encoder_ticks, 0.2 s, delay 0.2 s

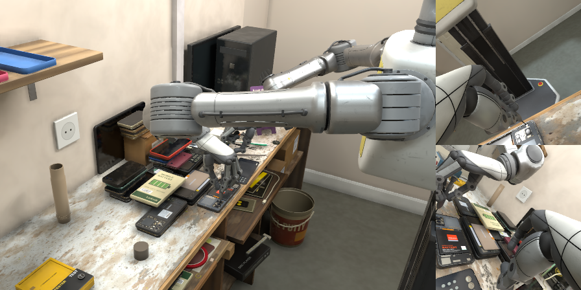R joints 44 65 -65 121 -157 26 -129, 529 -111 88, 30 30 -91, 64 64 42, 12, tips 16 31 122, 18 71 124, 7 47 80, -11 44 71. L joints 78 34 -99 77 -54 88 52, 469 84 80, -12 4 -99, 99 5 -12, 0, tips 17 -43 133, 26 -59 136, 6 -60 136, -11 -72 132. Torso joints 712. Camera 80 967 710, 37 -81 -46, -90 -44 5
2554,2787,1311,3429,262,2343,577,12,16,31,122,18,71,124,7,47,80,-11,44,71,2933,2437,923,2926,1436,3044,2639,0,17,-43,133,26,-59,136,6,-60,136,-11,-72,132,712

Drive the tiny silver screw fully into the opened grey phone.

2554,2787,1311,3429,262,2343,577,12,17,31,122,18,70,124,7,47,80,-10,44,71,2969,2375,898,2911,1364,3126,2501,0,20,-56,129,23,-48,131,6,-57,134,-11,-72,131,711
